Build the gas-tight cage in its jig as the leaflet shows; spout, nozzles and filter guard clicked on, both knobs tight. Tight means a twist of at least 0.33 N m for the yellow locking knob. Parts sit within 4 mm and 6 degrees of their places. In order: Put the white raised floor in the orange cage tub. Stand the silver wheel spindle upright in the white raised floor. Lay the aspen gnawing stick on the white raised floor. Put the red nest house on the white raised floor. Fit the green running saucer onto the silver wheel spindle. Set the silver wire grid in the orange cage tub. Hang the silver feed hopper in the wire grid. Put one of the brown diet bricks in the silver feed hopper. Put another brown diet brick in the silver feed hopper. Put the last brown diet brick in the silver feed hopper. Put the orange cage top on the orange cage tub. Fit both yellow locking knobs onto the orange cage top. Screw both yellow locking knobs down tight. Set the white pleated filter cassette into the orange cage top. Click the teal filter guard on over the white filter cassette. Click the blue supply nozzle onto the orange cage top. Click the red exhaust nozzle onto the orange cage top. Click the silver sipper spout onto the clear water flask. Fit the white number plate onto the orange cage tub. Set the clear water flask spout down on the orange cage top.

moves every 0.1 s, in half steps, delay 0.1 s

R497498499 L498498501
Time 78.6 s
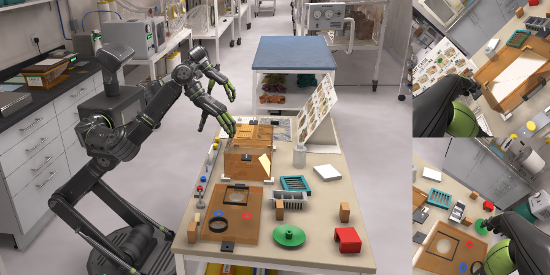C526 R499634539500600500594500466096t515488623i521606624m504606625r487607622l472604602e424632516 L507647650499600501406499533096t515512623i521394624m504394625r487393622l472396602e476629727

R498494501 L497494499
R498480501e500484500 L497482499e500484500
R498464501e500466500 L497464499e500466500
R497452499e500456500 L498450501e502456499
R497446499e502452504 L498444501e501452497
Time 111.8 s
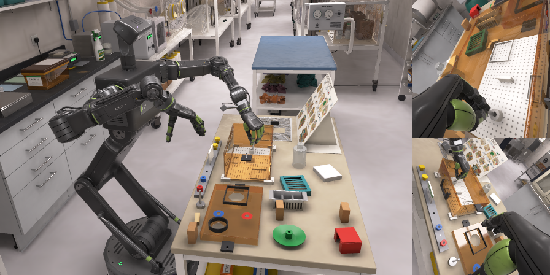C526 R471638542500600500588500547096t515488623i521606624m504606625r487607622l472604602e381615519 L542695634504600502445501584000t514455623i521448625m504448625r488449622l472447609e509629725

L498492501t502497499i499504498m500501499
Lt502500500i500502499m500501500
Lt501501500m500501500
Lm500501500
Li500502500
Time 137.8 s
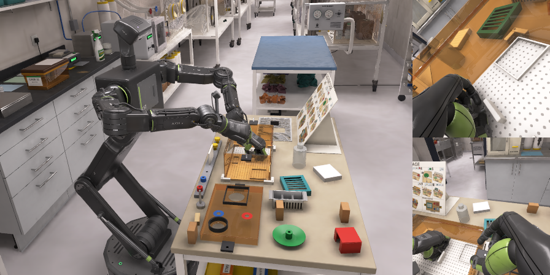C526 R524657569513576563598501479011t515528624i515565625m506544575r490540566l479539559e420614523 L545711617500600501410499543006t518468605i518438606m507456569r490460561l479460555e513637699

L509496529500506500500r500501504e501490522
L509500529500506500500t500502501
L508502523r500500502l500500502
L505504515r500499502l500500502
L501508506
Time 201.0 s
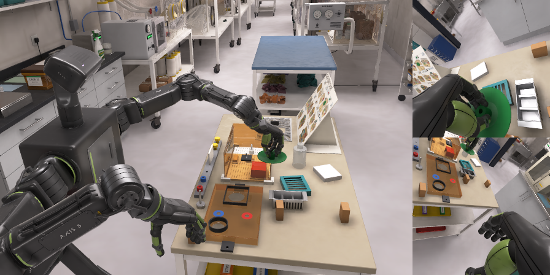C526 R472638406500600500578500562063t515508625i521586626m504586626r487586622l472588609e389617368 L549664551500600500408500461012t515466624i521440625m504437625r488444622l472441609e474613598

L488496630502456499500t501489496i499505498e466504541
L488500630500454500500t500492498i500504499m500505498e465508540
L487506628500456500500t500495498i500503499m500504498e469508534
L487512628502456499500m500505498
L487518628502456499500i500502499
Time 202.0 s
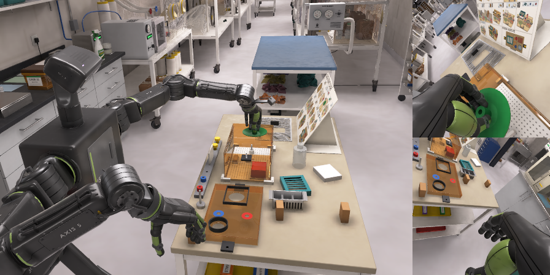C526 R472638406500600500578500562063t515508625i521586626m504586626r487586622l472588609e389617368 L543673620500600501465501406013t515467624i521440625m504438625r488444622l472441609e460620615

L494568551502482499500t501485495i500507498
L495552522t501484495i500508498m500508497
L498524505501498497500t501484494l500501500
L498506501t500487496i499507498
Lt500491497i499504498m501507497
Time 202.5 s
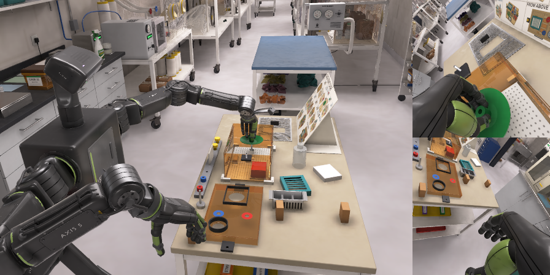C526 R472638407500600500578500562063t515508625i521586626m504586626r487586622l472588609e389617368 L541689633500600502480502402012t516466623i521441625m504438625r488444622l472441609e461624614

Lt500492498
Lt500493498i500504499m501506498
Lt500492498m500506498
Lt500490497i500504499
L497496497
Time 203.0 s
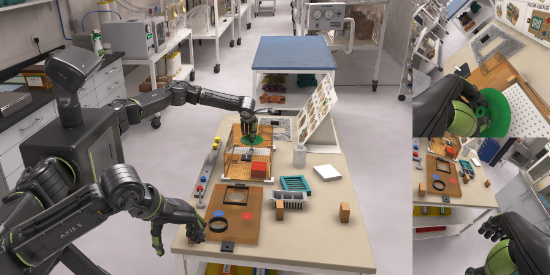C526 R472638406500600500578500562063t515508625i521586626m504586626r487586622l472588609e389617368 L541689633500600502480502402013t515467624i521441625m504438625r488444622l472442609e461624614

Lt500491498i500503499
Lt500492498
Lt499493498i500502499
hold
L498502501t499494498m501505498
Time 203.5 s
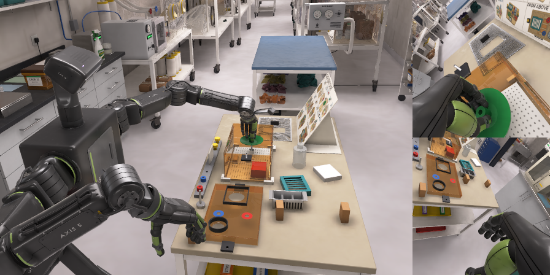C526 R472638406500600500578500562063t515508625i521586626m504586626r487586622l472588609e389617368 L541689632500600502480502402013t515467624i521441625m504438625r488444622l472442609e461624614

L499512503497500499500
L499518503497500497500t500493498
L500518500t500491498m500506498
L498514501t500489497i499503499
hold
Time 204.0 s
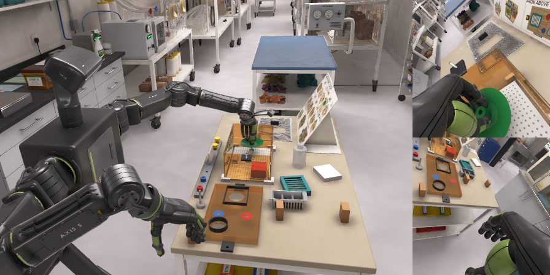C526 R472638406500600500578500562063t515508625i521586626m504586626r487586622l472588609e389617368 L542693633502600500480500402013t515467624i521441625m504438625r488444622l472442609e461626614

L497498499t500490497r500501500
Lt500491497
Lt500492497
Lt500492498
L500502500499500503500
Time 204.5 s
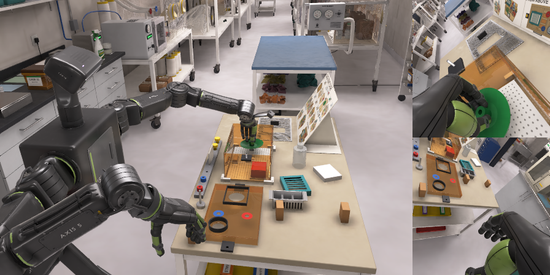C526 R472638406500600500578500562063t515508625i521586626m504586626r487586622l472588609e389617368 L541694633502600500480501402013t515467624i521440625m504438625r488445622l472442609e461626614

L500512500500500504500t500490497i500504499m501507497
L499520498500502504500
L499524498t499491497
L497518499i500503499m500506497
Lt499492498
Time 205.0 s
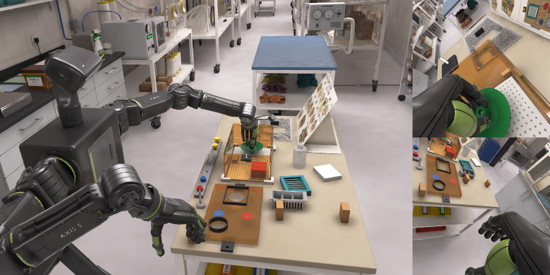C526 R472638406500600500578500562063t515508625i521586626m504586626r487586622l472588609e389617368 L542698633499600500479500402013t515467624i521441625m504438625r488445622l472442609e463628612

Li500502500
Lt500490498
L498498501t500490497i500503500
Lt500495499i500502500m500503499
Lt500501500i500500499m500501500
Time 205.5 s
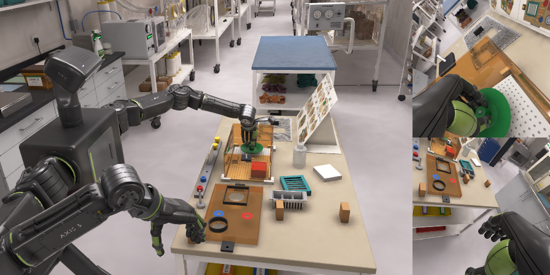C526 R472638406500600500578500562063t515508625i521586626m504586626r487586622l472588609e389617368 L542699633499600500479500402013t515467624i521440625m504438625r488445622l472442609e463628612

Lt500503500i500498499m500498500r500498500l500498500
Lt500504500i500495500m500496500r500495500l500495500
Lt500508500i500491501m500492500r500488500l500490500
Lr500490500l500490500
Lt500505500i500495500m500496500r500490500l500490500
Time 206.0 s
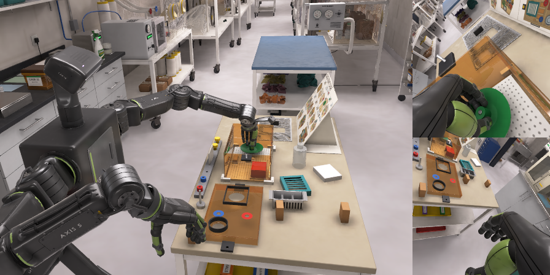C526 R472638406500600500578500562063t515508625i521586626m504586626r487586622l472588609e389617368 L542699633499600500479500402022t515472624i521436625m504434625r488440622l472437609e463628612

Lt500501500
Li500499500
hold
L497490499
L497476499
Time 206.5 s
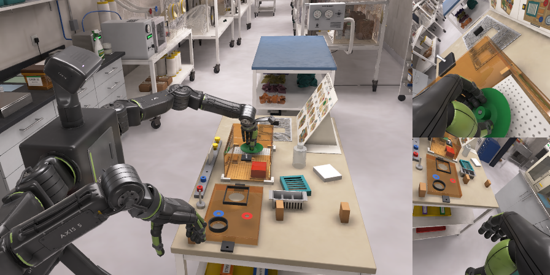C526 R472638406500600500578500562063t515508625i521586626m504586626r487586622l472588609e389617368 L542699633499600500479500402031t515476625i521430626m504430625r488430622l472427609e463628612

L497458497500502500500
L495442494500506500500
L488430479500520500500e470470522
L477426458500540500500
L467424440500556500500
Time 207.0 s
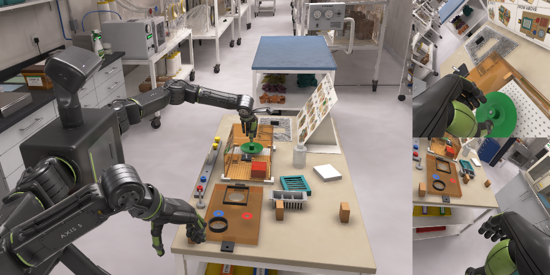C526 R472638406500600500578500562063t515508625i521586626m504586626r487586622l472588609e389617368 L540686629499600500469499405031t515476625i521430626m504430625r488430622l472427609e459624616

L463426431500564500500
L462432425500568500500
L463436422500572500500
L461438423498572501500
L462440425498572501500
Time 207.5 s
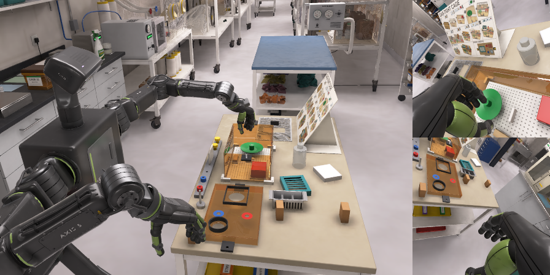C526 R472638406500600500578500562063t515508625i521586626m504586626r487586622l472588609e389617368 L529666608499600501416499446031t515476625i521430626m504430625r488430622l472427609e440622627

L462444425498572501500
L461446423498572501500
L461446423498570501500
L461448423498570501500
L461450423498572501500
